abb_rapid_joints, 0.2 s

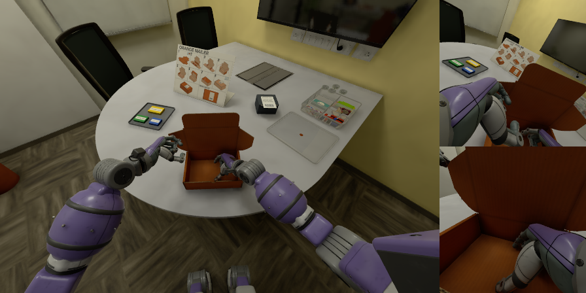R joints 28 21 -35 94 20 -42 47, 467 -29 765, 2 51 -86, 100 -3 1, 52, tips 19 1 125, 17 91 126, 6 43 74, -10 40 66. L joints 19 27 -12 118 44 -49 54, 466 87 933, 14 -82 -55, -98 -21 6, 23, tips 16 -20 106, 17 -72 108, 6 -44 74, -10 -41 66. Torso joints 478. Base. Head -6 52. Camera 135 -7 1361, 61 -7 -79, -11 -99 0
T_ROB_R: MoveAbsJ [28.3,21.2,-35.1,94.0,20.2,-41.7,47.2], vmax, fine, tool0;
T_ROB_R: g_MoveTo 51.6;
T_ROB_R: Set_thumb [19.2,0.7,124.7];
T_ROB_R: Set_index [17.0,91.3,125.7];
T_ROB_R: Set_middle [5.8,43.2,74.0];
T_ROB_R: Set_ring [-10.1,40.4,66.2];
T_ROB_L: MoveAbsJ [18.9,27.3,-11.6,117.8,44.4,-48.8,53.6], vmax, fine, tool0;
T_ROB_L: g_MoveTo 23.0;
T_ROB_L: Set_thumb [16.1,-20.1,106.4];
T_ROB_L: Set_index [16.5,-72.5,107.7];
T_ROB_L: Set_middle [6.0,-43.7,74.2];
T_ROB_L: Set_ring [-10.0,-40.7,66.1];
Set_torso [478.1];
Set_base [0.0,0.0,0.0];
Set_head [-6.0,52.0];

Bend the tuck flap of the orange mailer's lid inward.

T_ROB_R: MoveAbsJ [28.1,20.8,-35.2,92.4,19.2,-41.0,47.0], vmax, fine, tool0;
T_ROB_R: g_MoveTo 48.5;
T_ROB_R: Set_thumb [5.2,4.7,123.7];
T_ROB_R: Set_index [11.5,92.6,124.4];
T_ROB_R: Set_ring [-10.1,40.5,66.6];
T_ROB_L: MoveAbsJ [23.5,30.2,-14.1,120.1,43.8,-53.9,51.7], vmax, fine, tool0;
T_ROB_L: g_MoveTo 18.3;
T_ROB_L: Set_thumb [16.3,-22.4,105.9];
T_ROB_L: Set_index [17.5,-67.5,107.7];
T_ROB_L: Set_middle [6.0,-43.6,74.6];
T_ROB_L: Set_ring [-10.0,-40.7,66.2];
Set_base [0.1,-0.3,0.0];
Set_head [-6.0,51.9];
